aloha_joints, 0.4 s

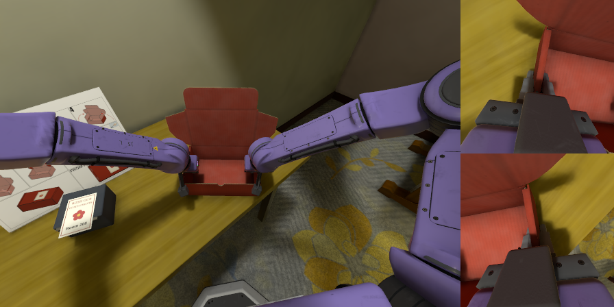R joints 134 25 31 120 -89 -49 112, 512 -169 26, 44 -8 -89, -17 -99 0, 13. L joints 130 13 37 108 -82 -40 91, 545 72 34, 46 -8 -89, -16 -99 1, 17. Torso joints 636. Base. Camera 127 -10 570, 66 -11 -75, -16 -99 0
[2.272, 0.231, 0.643, 1.886, -1.429, -0.692, 1.596, 0.19, 2.346, 0.441, 0.539, 2.088, -1.550, -0.856, 1.963, 0.14, 0.636, 0.000, 0.000, 0.000]

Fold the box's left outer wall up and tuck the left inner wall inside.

[2.270, 0.182, 0.636, 1.871, -1.419, -0.730, 1.630, 0.10, 2.350, 0.452, 0.531, 2.097, -1.582, -0.850, 1.971, 0.08, 0.635, 0.000, 0.000, 0.000]
